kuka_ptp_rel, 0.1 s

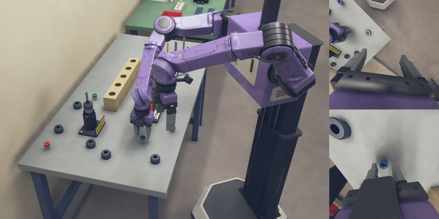R joints 88 21 59 80 -67 -69 20, 526 -98 41, 0 0 -100, 84 -54 0, 41. L joints 144 20 32 97 -16 -76 58, 514 156 321, 0 0 -100, 0 100 0, 94. Torso joints 828. Base. Camera 869 1127 1125, -27 -75 -60, -94 33 1

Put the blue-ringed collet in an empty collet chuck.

R: PTP_REL {A1 -0.08, A2 -0.07, A3 -0.05, A4 -0.11, A5 -0.02, A6 0.10, A7 -0.06}
